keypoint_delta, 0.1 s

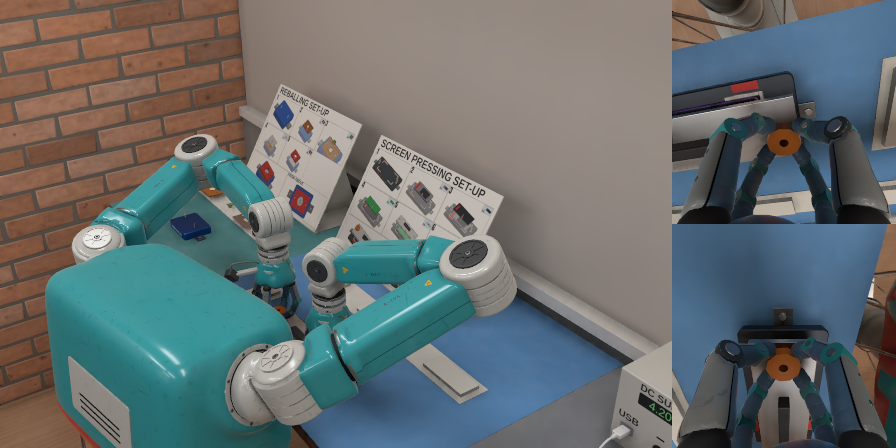R -33 879 1120, -1 100 -1, -98 -1 22, 27, tips 0 -20 122, 19 0 123, 0 20 123, -20 0 122. L -141 878 1289, 0 100 -1, -92 1 40, 27, tips 0 20 122, 19 0 122, 0 -20 123, -20 0 123. Base. Camera 938, -1 47 88, 100 3 0

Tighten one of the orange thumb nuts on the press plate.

R500501500505501514494501488t500498500i502500500m500502500r497500500 L500499501491499488507499511t500502500i503500500m500498500r498500500 B500500500
